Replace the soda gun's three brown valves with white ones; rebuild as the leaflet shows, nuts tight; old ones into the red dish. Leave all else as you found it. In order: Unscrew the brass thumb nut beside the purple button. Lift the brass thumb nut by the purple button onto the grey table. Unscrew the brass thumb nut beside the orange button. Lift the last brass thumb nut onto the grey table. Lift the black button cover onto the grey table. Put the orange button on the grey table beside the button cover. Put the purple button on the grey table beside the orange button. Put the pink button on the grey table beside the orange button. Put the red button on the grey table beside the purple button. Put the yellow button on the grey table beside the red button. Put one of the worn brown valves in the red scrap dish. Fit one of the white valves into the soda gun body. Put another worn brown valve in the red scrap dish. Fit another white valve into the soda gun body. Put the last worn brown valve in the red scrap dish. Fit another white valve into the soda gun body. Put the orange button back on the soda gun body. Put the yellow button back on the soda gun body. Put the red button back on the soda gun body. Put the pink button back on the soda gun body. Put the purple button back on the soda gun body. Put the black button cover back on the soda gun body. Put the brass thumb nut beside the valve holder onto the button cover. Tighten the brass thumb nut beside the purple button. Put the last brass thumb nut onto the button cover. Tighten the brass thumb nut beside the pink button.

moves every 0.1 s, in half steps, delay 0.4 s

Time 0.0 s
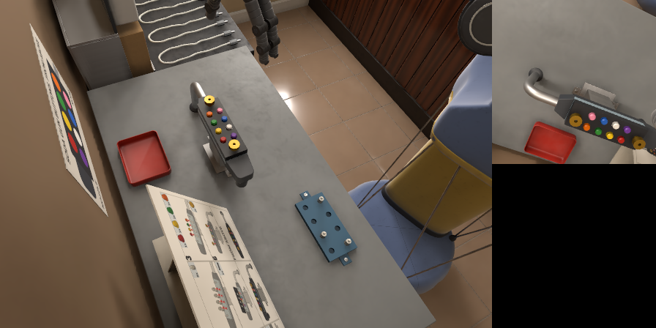C560 R503618403501600500572500430152t500408677i515590678m485590678e575507483

R503496500
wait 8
R504498501500502500500t500501500i500499500m500499500
R504498501500518500500t500509500i500491500m500491500
R503498500500538500500t500512500i500488500m500488500
R503496500500564500500t500511499i500489499m500489499
R503496500499584502500t500508499i500490499m500490499
R503496500499596502500t500507500i500489500m500489500
R504498501500600500500t500506500i500488500m500488500
R504498498500604500500t500506500i500488500m500488500e484520507
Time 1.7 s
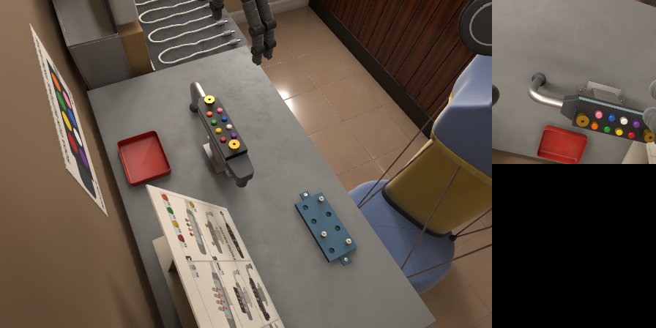C560 R503618403501600500558500418139t500418677i515580679m485580679e574508484

R504498498500602500500t500507500i500488500m500488500
R503496500500598500500t500508500i500488500m500488500
R503498500500594500500t500508500i500488500m500488500e501496496
R503498500500594500500t500509500i500488498m500488498e509482489
R506496499500598500500t500509500i500488493m500488493e504494495
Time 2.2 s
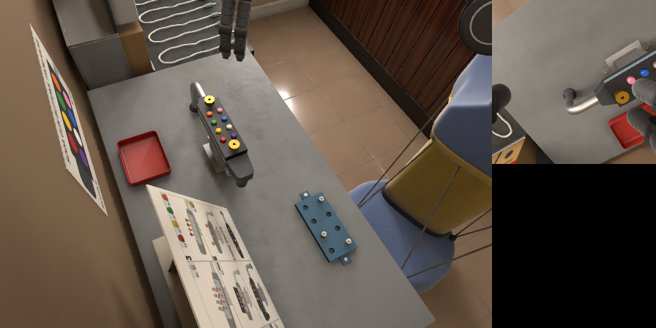C560 R503618403500600500473500404111t500429677i515563678m485563678e572514488

R504496498500590500500t500510500i500488488m500488488e508488494
R502498501498578499500t500510500i500487485m500487485e510484490
R503496500500548500500t500510499i500489489m500489489
R503496500499520502500t500512491i500490494m500490494
Rt500512486i500491498m500491498
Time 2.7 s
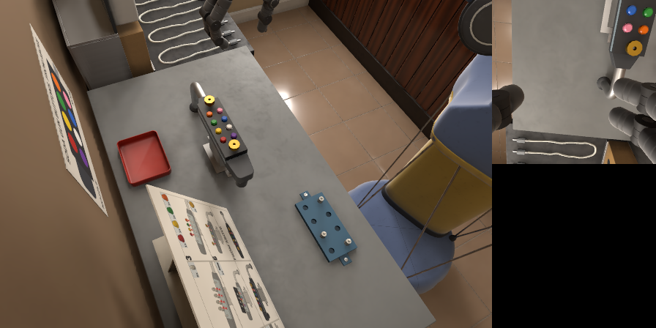C560 R503618402500600500409500459079t500442677i515543674m485543674e572513487

Rt500511484i500494499m500494499
Rt500510490i500494500m500494500
Rt500508495i500496500m500496500
R506496499t500507499
R508494499t500506500
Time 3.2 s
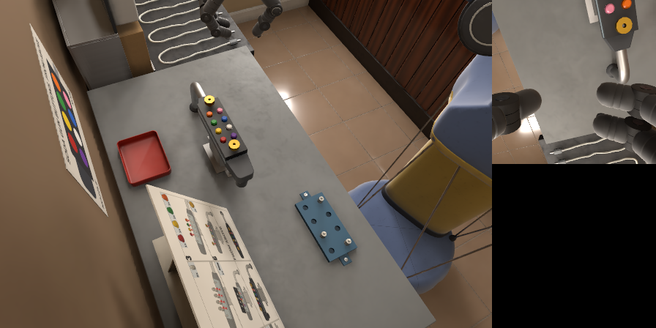C560 R502618403500600500401500487041t500462664i515526660m485526660e573510486

Rt500506500
Rt500503499i500499499m500499499
Rt500505498i500496498m500496498
Rt500501500i500499500m500499500
Rt500504499i500497499m500497499
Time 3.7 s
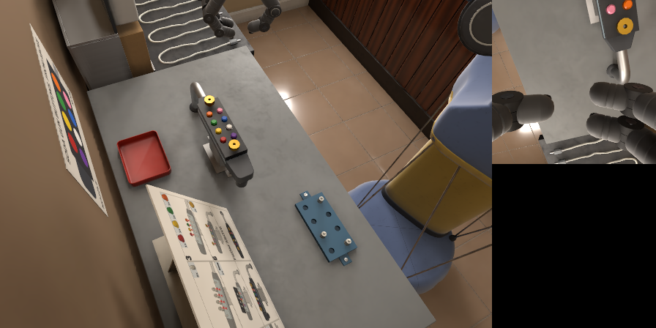C560 R503618403500600500401500487027t500472659i515522660m485522660e574510486

R503496500t500500501i500502501m500502501 B494498506
B483493516
B471488529
B461483539
B453478548
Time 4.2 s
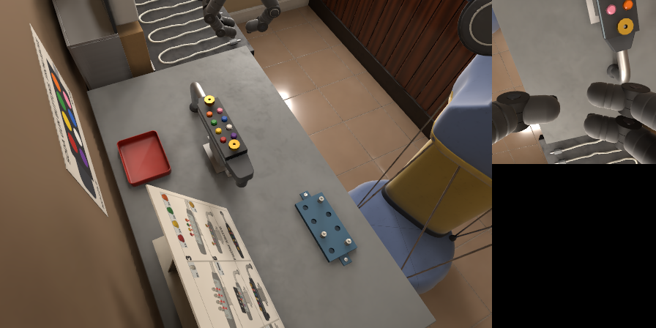C560 R503618402500600500401500487020t500477658i515520659m485520659e574510486

B445475555
B441473559
B438471562
B440472561
B442474559
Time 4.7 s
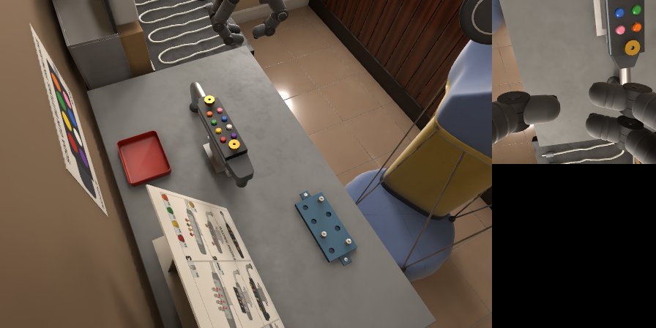C560 R508618397500600500403500474022t500477658i515522660m485521660e568510489

B449477551
B456480544
B466485534
B477490523
hold
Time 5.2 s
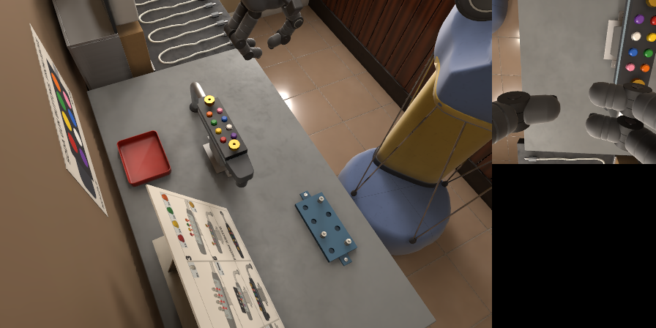C560 R516618388500600500411500454022t500477658i515522660m485522660e556510490

hold
hold
hold
hold
hold
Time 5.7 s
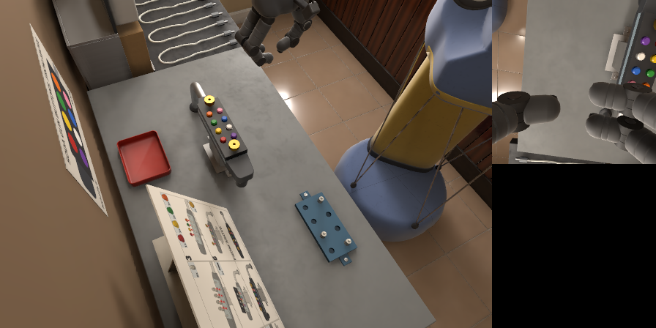C560 R520618386500600500416500446022t500477658i515522660m485522660e549510490

hold
hold
R503484500
R503472500
R501468496
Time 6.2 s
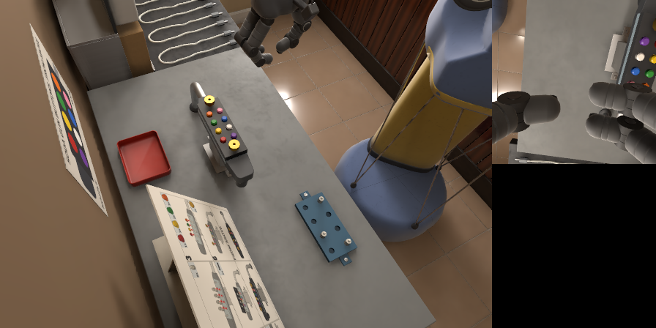C560 R520618386500600500416500446022t500477658i515522660m485522660e549510491

R494478485
R482504465500498500500
R472532446
R464552430500496500500
R463560426
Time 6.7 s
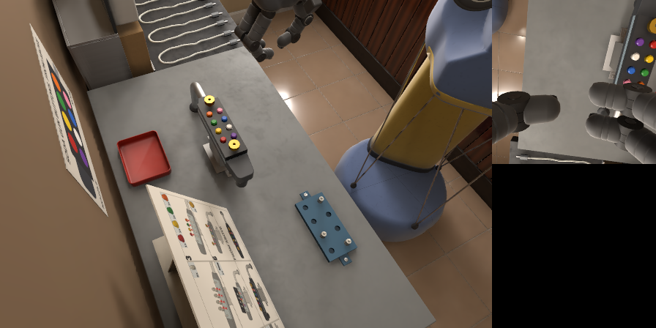C560 R520613384500600500416500446022t500477658i515522660m485522660e551508490

R464562424499498502500e456524418
R466558428499498502500e461524422
R470552439e464526430
R476546450497498500500e469526446
R484536466496498502500
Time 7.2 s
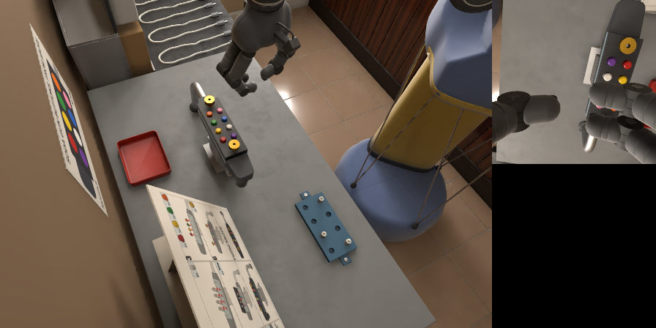C560 R510626366501600501417501444022t500477658i515522660m485522660e541511469

R489524478
R498510490
hold
hold
hold
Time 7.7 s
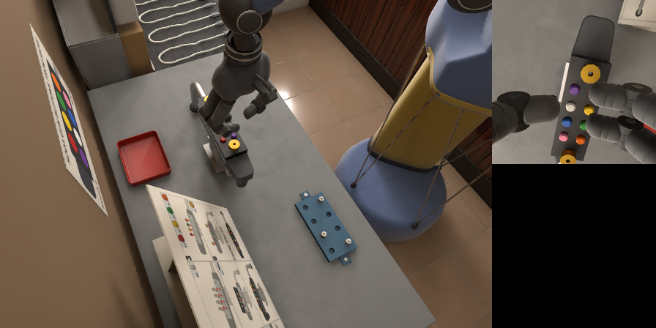C560 R504637355501600501418501443022t500477658i515522660m485522660e535515456

hold
hold
hold
R502496504
hold
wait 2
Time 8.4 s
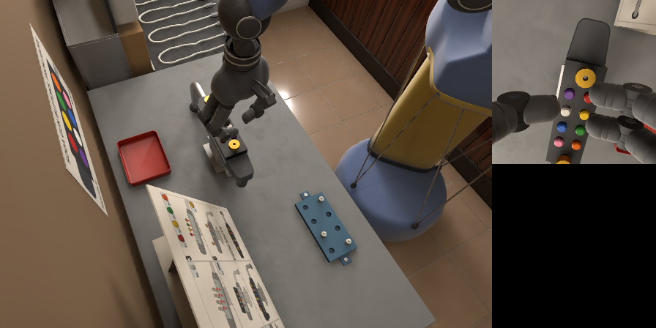C560 R503638354500600500418500443022t500477658i515522660m485522660e534516455

R501510496
R499526489
R497542485
R497546482
R497540487
R499528494
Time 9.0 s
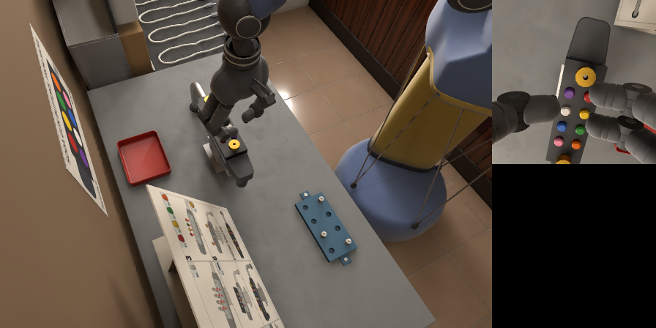C560 R503639354500600500418500443022t500477658i515522660m485522660e534516455

R503518500
R504512501
R503506503500498500500
R502500501
hold
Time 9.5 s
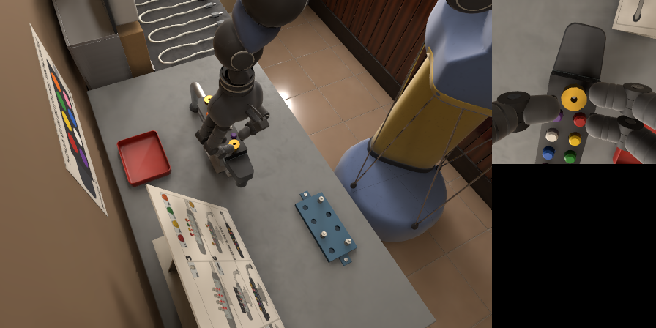C560 R502650350500600501418500443022t500477658i515522660m485522660e530521450

hold
Rt500505500i500496500m500496500
R503496500500498500500i500495500m500495500
R503498500500494500500t500505500i500495500m500495500
R503498500499490502500t500499500i500495500m500495500
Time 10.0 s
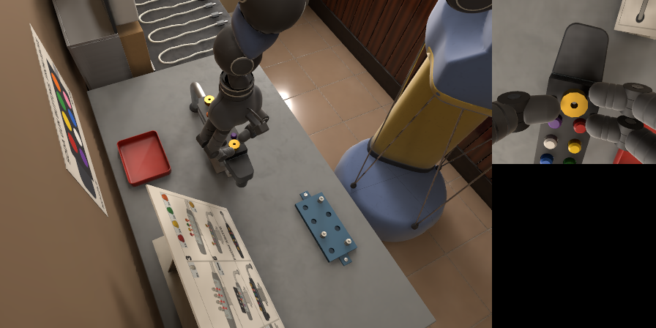C560 R502652350500600500418501442022t500477658i515522660m485522660e529522449

R503498500499474502500i500495500m500495500
R502498501500454500500i500495500m500495500e509486486
R502498501500428500500i500495500m500501500
R504496501500406500500t500502499i500499499m500499499
R505496504500396500500t500505498i500497498m500498499
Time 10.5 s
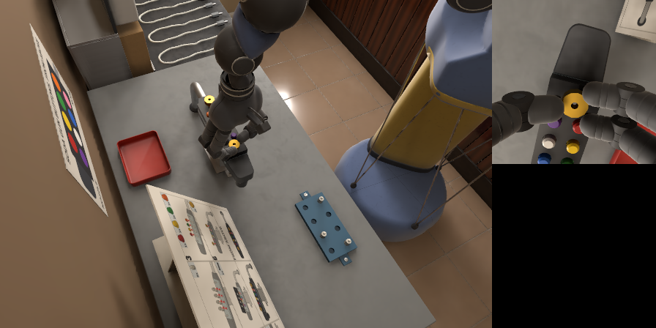C560 R502652350500600500422500438013t500480659i515516660m485516660e529522449

R503496503500394500500t500508496i500495496m500494497e524468473
R502496501499394502500t500508496i500494496
R502496501499396502500t500509497i500493496m500492497
R502496501500394500500e525470469
R502496501500394500500
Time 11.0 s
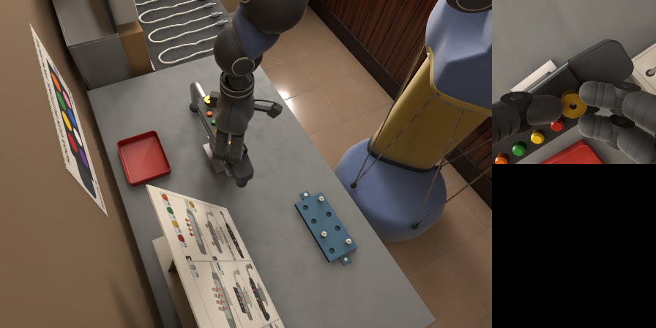C560 R502652350501600500486500401012t500479658i515514661m485515660e534516446

R503498500500394500500t500508496i500492495m500492496
R503498500500394500500e526474465
R503498500500394500500
R503498500499394502500
R503498500499396502500e528476459
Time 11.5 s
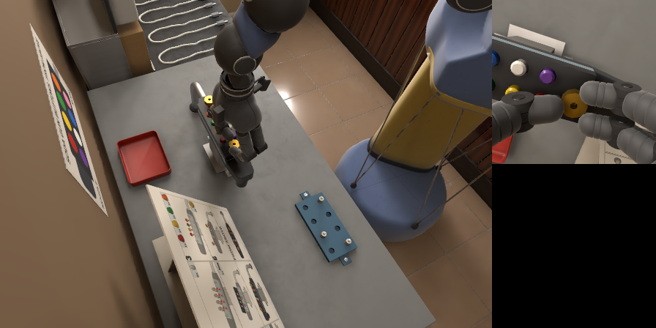C560 R502652351500600500578500438012t500480659i515514661m485515661e543505438

R503498500500396500500
R503498500500396500500
R503498500500396500500
R503496500500398500500e513496474
R504496498502398501500e500504487
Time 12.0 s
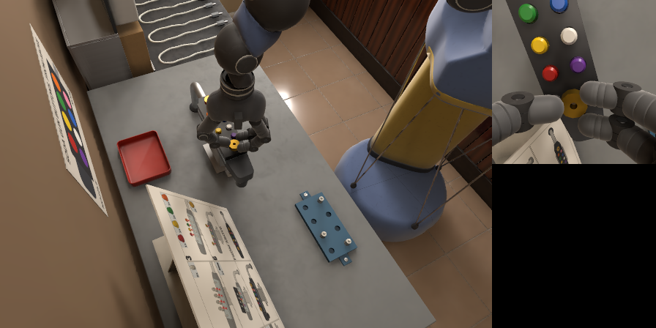C560 R502652351500600500598500519012t500480659i515514661m485515661e550498431

R504498498499398502500e493508497
R506498499499398502500e491506495
R506496499500400500500e491508495
R506498499500400500500e491508495
R506496499500398500500e493508497
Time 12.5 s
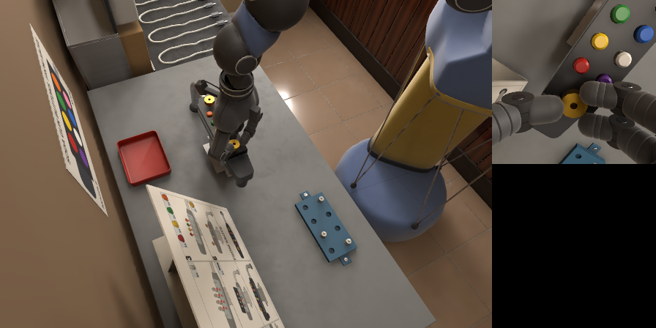C560 R502652351500600501544499590012t500480659i515514661m485515661e556494424

R506496499500398500500e491508495
R504498501500400500500e490508497
R504496501499400502500e491508498
R504496501499400502500e491508498
R504496501500408500500e491508498
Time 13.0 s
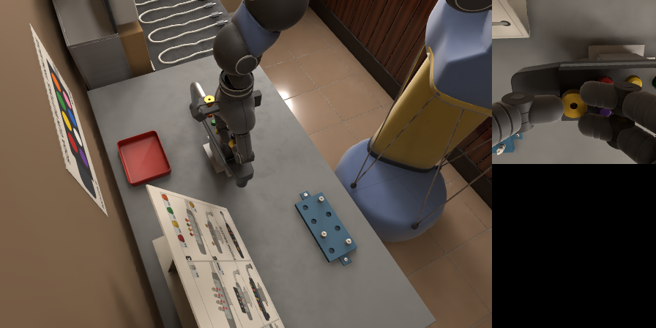C560 R502652350500600500456500590012t500480659i515514661m485515661e556494424

R504498501500444500500
R504498501500478500500
hold
hold
R504498501500504500500t500505497i500494496m500494497e482514509
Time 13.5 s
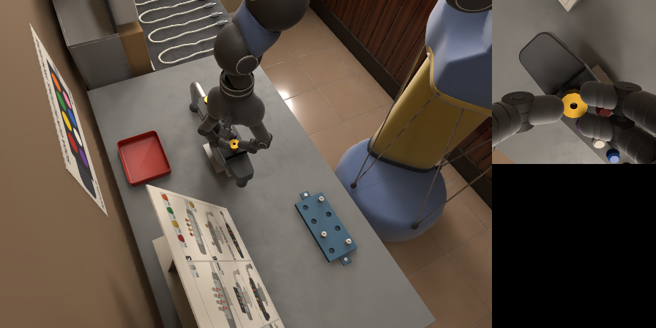C560 R502652350500600500403500526012t500480659i515514661m485515661e556494424

R504498501500510500500t500502499i500498499m500498499e471522520
R504496501500528500500t500499500i500501500m500501500e453536542
R504496501500548500500t500497500i500503500m500502500e437550555
R503498503500574500500t500495500i500504500m500504500
R502498501500594500500t500495500i500507500m500507500
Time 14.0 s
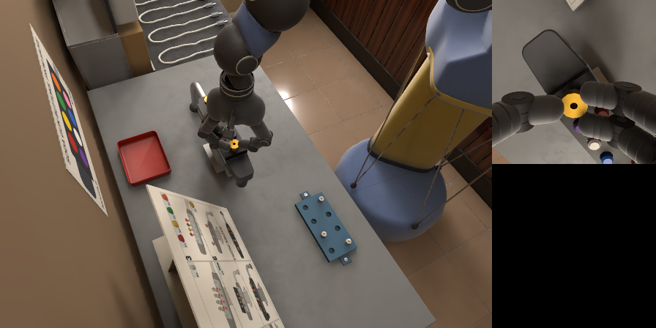C560 R502652350500600500403500523012t500480659i515514661m485515661e556494424

R503496500500604500500t500499500m500505500
R503494500500606500500i500504499
R503496503500606500500m500501499
R503498503502604501500
R503498500502604501500
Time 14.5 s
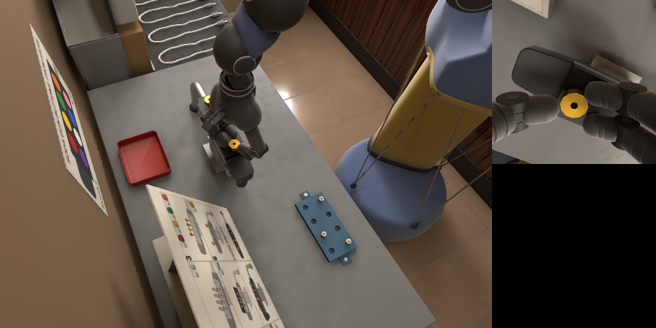C560 R502652350501600500432500573022t500475658i515520661m485520661e545503436

R503496500500604500500
R504498501500604500500
R503498503500606500500
R503496500500602500500
R503496500500596500500
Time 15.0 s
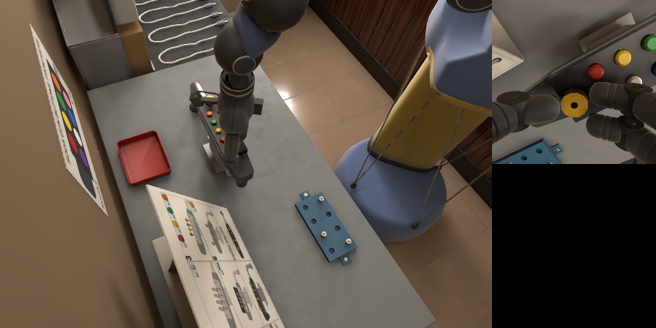C560 R502652350500600500520500598023t500476658i515522660m485522660e537512444

R502496501500590500500e486522501
R502498501500594500500
R503496503500600500500
R504496501500604500500
R502496501501604498500
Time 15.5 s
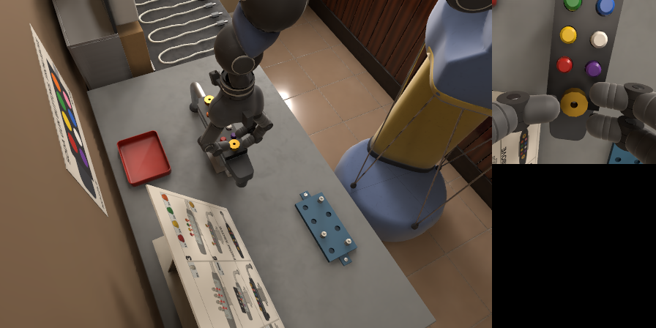C560 R502652350500600500590500544023t500476658i515522660m485522660e530521449

R502498501501604498500
R503498500500602500500
R504496501500600500500
R503496503500600500500
R503496503500602500500
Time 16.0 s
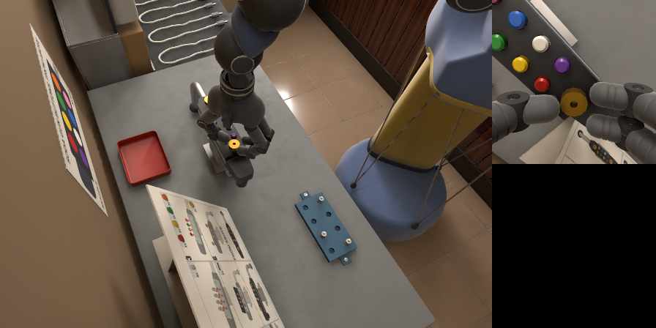C560 R502652350500600500590500456023t500476658i515522660m485522660e526528452

R503498500500598500500
R503498500500598500500
R504496501500600500500
R503496503500600500500
R502496501500600500500
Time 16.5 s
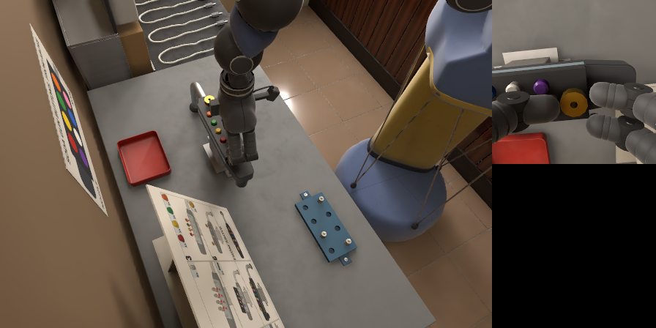C560 R502652350500600500521500402023t500476658i515522660m485522660e522535454

R502498501500596500500
R504498501500568500500
R504496501500530500500
hold
hold
